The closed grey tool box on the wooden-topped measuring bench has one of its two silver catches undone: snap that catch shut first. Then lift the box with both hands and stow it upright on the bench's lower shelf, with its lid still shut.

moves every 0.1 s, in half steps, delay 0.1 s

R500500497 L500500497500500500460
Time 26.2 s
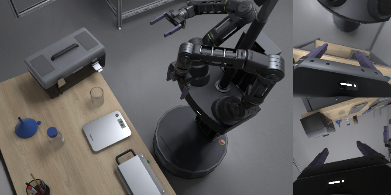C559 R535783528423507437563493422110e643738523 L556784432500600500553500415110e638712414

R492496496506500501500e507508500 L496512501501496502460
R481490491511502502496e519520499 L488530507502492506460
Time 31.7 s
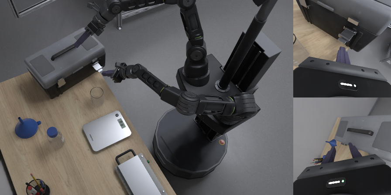C559 R432768479435570470512548587051e558721520 L458836485425558531538500593000e567772406

R474510494515482507500 L495460494
R474510494513482508500 L507450490
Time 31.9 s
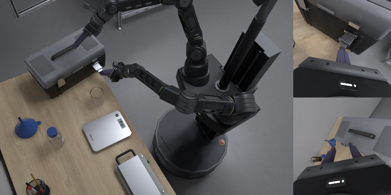C559 R429769478436570470505544590051e554723520 L456833485424558531538500593000e567770406

R475512496513480508500 L509444491
R476514498511480509500 L506446498
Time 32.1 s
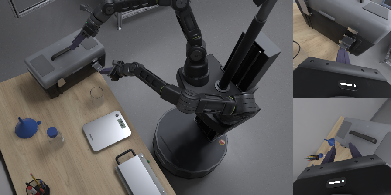C559 R426771478436570468497539592051e551724520 L457827484424557531538500593000e568767405

R474514499510480507500 L501446504
R474514499510480507500 L496450508
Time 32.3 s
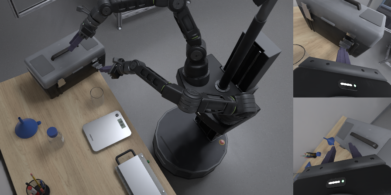C559 R422773478436570467489535593051e548727520 L457821484424557531538500593000e569764405

R476516500511480509500 L491458511
R477516502510480510500 L488466514
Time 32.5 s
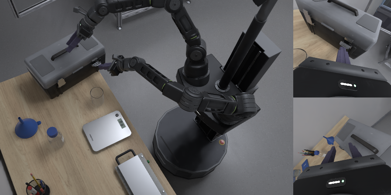C559 R419774477437569464481530593051e544729520 L456816485424557531538500593000e569763407

R476516505510480510500 L488474514
R476516505510480510500 L491478511
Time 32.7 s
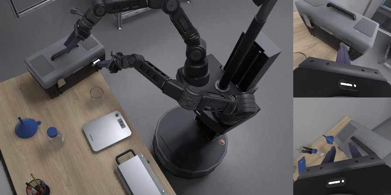C559 R416777478438569462472526593051e541732521 L454813487424558531538500593000e568764409

R476516505510480510500 L503474500500496503500
R478518507508480511500 L516462491500490507510
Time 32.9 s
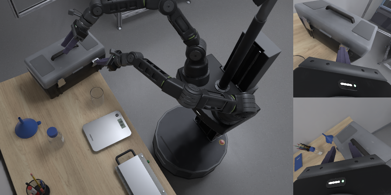C559 R414778478438568461466522591051e540733521 L453812487424558531538500593000e568764410

R479518508508480511500 L524444482501482509509
R480518510508480511500 L528436477503476510520
